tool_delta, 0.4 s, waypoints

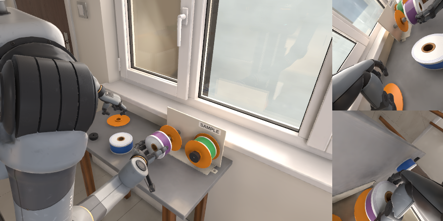R -33 605 755, 64 0 77, -67 49 56, 96, tips 18 -12 122, 28 98 125, 6 101 124, -17 95 122. L -245 597 1013, -2 98 22, -99 2 -17, 30, tips 17 -14 109, 27 -78 110, 6 -44 75, -13 -40 66. Camera 684, 1 49 87, 100 -2 0

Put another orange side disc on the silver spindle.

R500499500500500500485t499525503i498473501m500484500r499496500 L454530508495526478501t500501500i500500500m500500500r500500500
